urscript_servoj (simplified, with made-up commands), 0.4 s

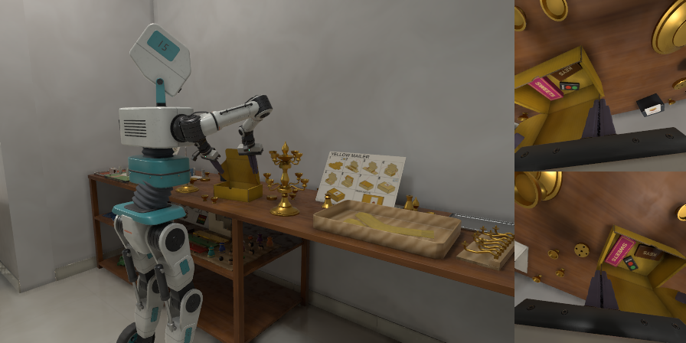R joints 110 28 -123 95 84 -51 50, 585 -117 164, 41 10 -91, -35 94 -6, 2. L joints 94 33 -111 115 43 -71 90, 548 116 143, 64 0 -76, 8 100 6, 2. Torso joints 399. Base. Camera -832 -1287 483, 76 62 -17, 63 -78 0
right: servoj([1.9274, 0.4839, -2.1410, 1.6659, 1.4701, -0.8866, 0.8747])
right: rq_move(251)
left: servoj([1.6485, 0.5780, -1.9374, 2.0002, 0.7512, -1.2307, 1.5760])
left: rq_move(251)
set_torso([0.399])
set_base([0.000, 0.000, 0.0000])

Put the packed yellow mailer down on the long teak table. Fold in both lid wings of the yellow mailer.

right: servoj([1.9418, 0.4277, -2.1640, 1.7193, 1.3549, -0.9127, 1.3209])
right: rq_move(255)
left: servoj([1.5902, 0.4404, -1.8967, 1.9431, 0.7233, -1.4226, 1.8802])
left: rq_move(253)
set_torso([0.398])
set_base([0.000, 0.000, -0.0002])
